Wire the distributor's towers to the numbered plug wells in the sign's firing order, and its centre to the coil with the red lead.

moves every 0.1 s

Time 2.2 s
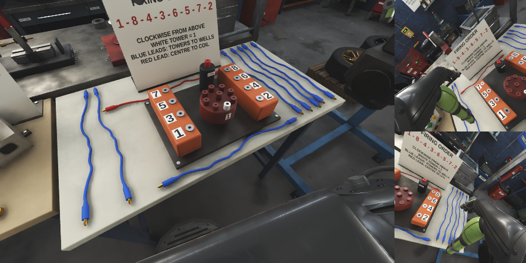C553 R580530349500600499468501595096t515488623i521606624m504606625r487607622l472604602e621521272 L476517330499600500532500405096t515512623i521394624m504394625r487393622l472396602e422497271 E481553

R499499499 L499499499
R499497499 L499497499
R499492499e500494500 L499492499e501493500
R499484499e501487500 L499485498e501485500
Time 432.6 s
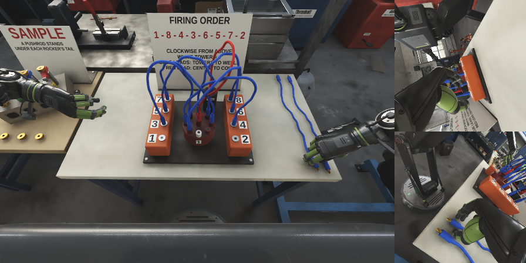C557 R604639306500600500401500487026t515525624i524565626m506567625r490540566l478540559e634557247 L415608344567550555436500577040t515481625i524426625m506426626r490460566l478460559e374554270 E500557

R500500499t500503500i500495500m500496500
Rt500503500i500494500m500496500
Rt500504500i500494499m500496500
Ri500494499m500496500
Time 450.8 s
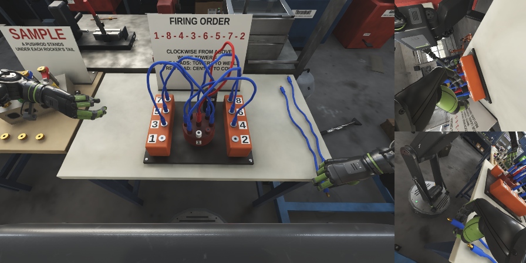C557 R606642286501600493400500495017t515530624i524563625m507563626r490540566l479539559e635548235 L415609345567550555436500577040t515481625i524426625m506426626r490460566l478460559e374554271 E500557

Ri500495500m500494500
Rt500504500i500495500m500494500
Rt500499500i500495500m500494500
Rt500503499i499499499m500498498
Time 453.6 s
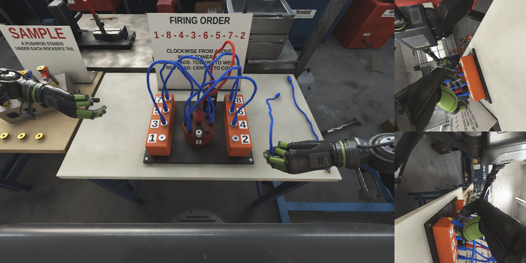C557 R551609300458569559412486455008t515535624i522559625m505557625r490543556l478542551e634546230 L415608345567550555436500577040t515481625i524426625m506426626r490460566l478460559e374554271 E500557

R464483515515496507500
R464483515514496506500
R463483516515497506500
R464483517515498506500t504544474
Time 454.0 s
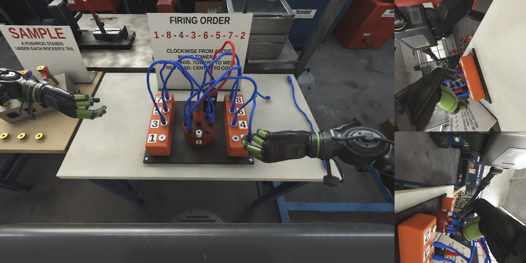C557 R534601307450551570416488448008t515535624i522559625m505557625r490543556l478542551e635553242 L415608345567550555436500577040t515481625i524426625m506426626r490460566l478460559e374554270 E500557

R464484518515499506500
R464485518516500505500
R465486518516501505500
R467488517515502504500
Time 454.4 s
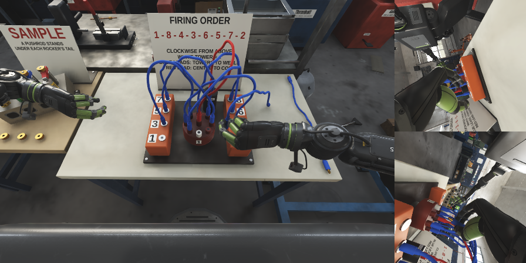C557 R519594316447529579416494446008t515535624i522558625m505557625r490543556l478542551e631561258 L415608344567550555436500577040t515481625i524426625m506426626r490460566l478460559e374554270 E500557

R472493515514503503500
R478497513513503502500
R485502510510503502500
R492503507507502501500
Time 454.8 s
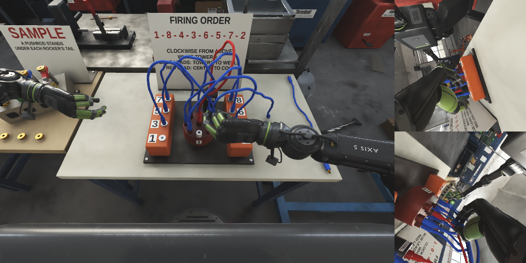C557 R510593322450514585414500449008t515535624i522558625m505557625r490543556l478542551e626570269 L415608344567550555436500577040t515481625i524426625m506426626r490460566l478460559e374554270 E500557

R497502502
hold
hold
Rt503544474m500479488
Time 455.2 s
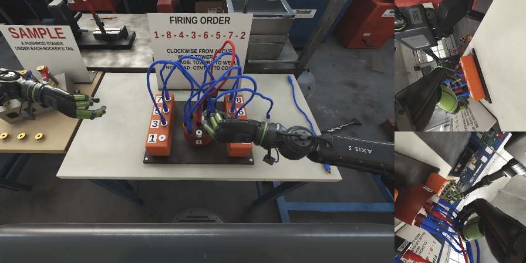C557 R509594323450512586414501450008t515535624i522558625m505557625r490543556l478542551e625572270 L415608344567550555436500577040t515481625i524426625m506426626r490460566l478460559e374554270 E500557

hold
hold
hold
hold
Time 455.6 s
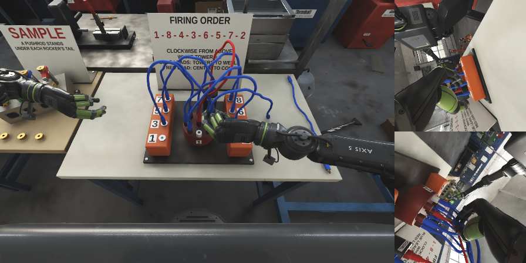C557 R509594323450512586414501450008t514535624i522558625m505557625r490543556l478542551e625572269 L415608344567550555436500577040t515481625i524426625m506426626r490460566l478460559e374554270 E500557

R502499498
hold
hold
hold
hold
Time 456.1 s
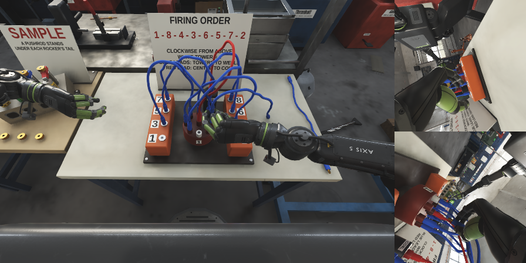C557 R510594322450512586414501450008t514535624i522558625m505557625r490543556l478542551e625572269 L415608344567550555436500577040t515481625i524426625m506426626r490460566l478460559e374554270 E500557

R501501499
R500510500498500499500
R499518500496500499500
R499520499496500499500
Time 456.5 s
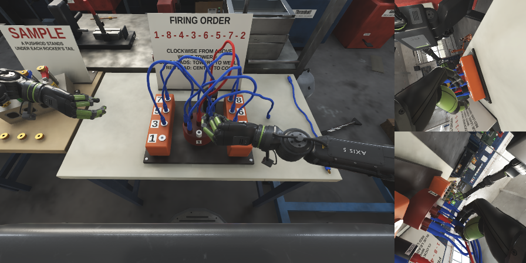C557 R509599323450516585414499450008t514535624i522558625m505557625r490543556l478542551e624574269 L415608344567550555436500577040t515481625i524426625m506426626r490460566l478460559e374554270 E500557

R500518499497500499500
R501510499
R501503499
Rt503543474
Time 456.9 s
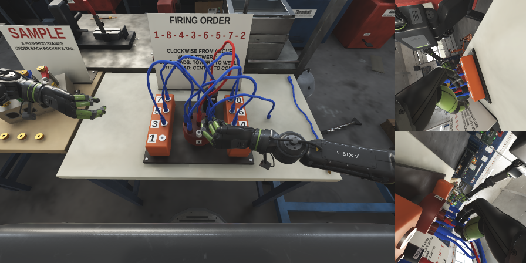C557 R509603323450518585414499450008t514535624i522558625m505557625r490543556l478542551e623577269 L415608344567550555436500577040t515481625i524426625m506426626r490460566l478460559e374554270 E500557

hold
hold
hold
R502500499499500500500
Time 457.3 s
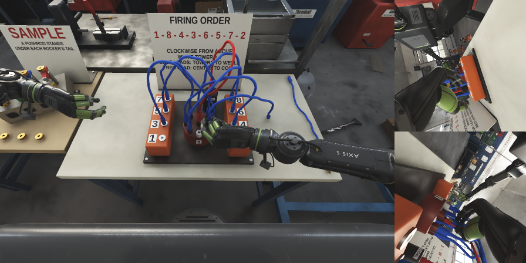C557 R509603323450518585414499450008t512535623i522558625m505558625r490543556l478542551e623577269 L415608344567550555436500577040t515481625i524426625m506426626r490460566l478460559e374554270 E500557

R502502499499500499500
R501505499
R501506499
R501506499t505543475i497477489m500477487
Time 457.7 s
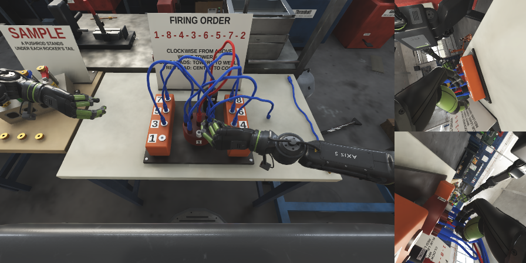C557 R509606323451519585414499450008t512535623i522558625m505558626r490543556l478542551e623578269 L415608344567550555436500577040t515481625i524426625m506426626r490460566l478460559e374554270 E500557

R501506499
R502507499
R504510500i495480491m499476486
R505509501t508542475i494481491m498475485
